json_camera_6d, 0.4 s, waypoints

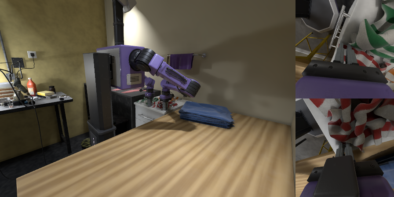R 149 86 1135, 0 96 26, 80 -16 58, 10. L 19 60 1229, 0 97 26, 52 -22 83, 12. Base. Camera 1230, 1 -97 -26
{"right": {"position": [0.149, 0.086, 1.135], "rotation": [-0.603, -0.211, 0.769, 0.798, -0.155, 0.582], "gripper": 0.010}, "left": {"position": [0.019, 0.060, 1.229], "rotation": [-0.854, -0.136, 0.501, 0.519, -0.219, 0.826], "gripper": 0.012}, "base": [0.000, 0.000, 0.000]}

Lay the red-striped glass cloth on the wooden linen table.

{"right": {"position": [0.149, 0.086, 1.135], "rotation": [-0.603, -0.212, 0.769, 0.798, -0.156, 0.583], "gripper": 0.004}, "left": {"position": [0.019, 0.062, 1.230], "rotation": [-0.855, -0.137, 0.501, 0.519, -0.218, 0.827], "gripper": 0.006}, "base": [0.000, 0.000, 0.000]}
